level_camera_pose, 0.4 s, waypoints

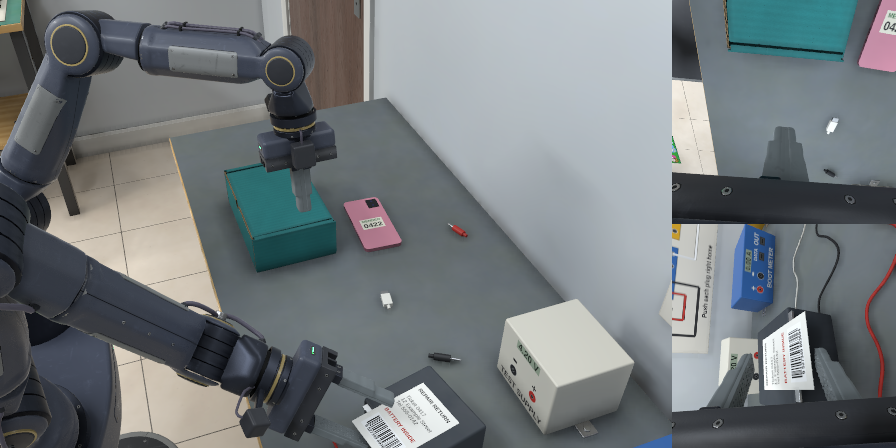R 27 715 520, 89 43 -15, -45 85 -27, 61. L -66 635 872, 6 99 -16, 94 0 33, 0. Base. Camera 810, -1 61 79, 100 2 0
R507679380589543485455585473061 L483659468506599484594500533000 B500500500

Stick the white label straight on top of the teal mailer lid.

R507679380589543485455585473021
